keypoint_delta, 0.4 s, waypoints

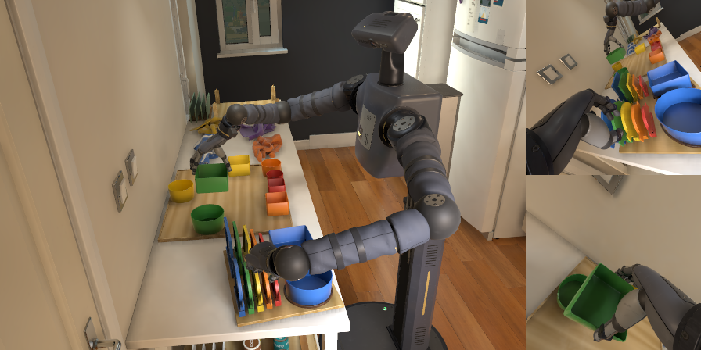R -219 682 1409, -1 100 0, -100 -1 -8, 96, tips 16 -15 122, 21 110 122, 4 109 124, -12 109 121, -27 101 104. L -28 722 888, -9 94 33, 50 33 -80, 22, tips 15 -28 124, 24 -65 125, 6 -65 125, -10 -41 66, -21 -39 60. Base. Camera 894, -2 45 89, 100 5 0

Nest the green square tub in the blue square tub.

R580478449497499504507501499t499509502i500492503m500496501r501497501l500501499 L500500500498499503502501496t500500500i500500500m500500500r500500500l500500500 B500500500
